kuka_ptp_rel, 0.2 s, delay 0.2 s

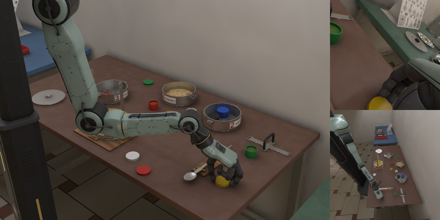R joints 39 5 92 -6 -61 10, 495 -341 20, 0 0 -100, 67 -74 0, 49, tips 20 21 149, 31 88 150, 8 88 150, -13 50 70. Torso joints 713. Base. Camera -310 -1288 999, 45 75 -49, 85 -52 -2

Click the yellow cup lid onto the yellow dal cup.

PTP_REL {A1 -1.98, A2 -2.11, A3 5.13, A4 4.27, A5 -2.82, A6 -7.14}
GRIP(33.9)
SET_ring({ring_x -1.0, ring_y 2.0, ring_z -0.5})
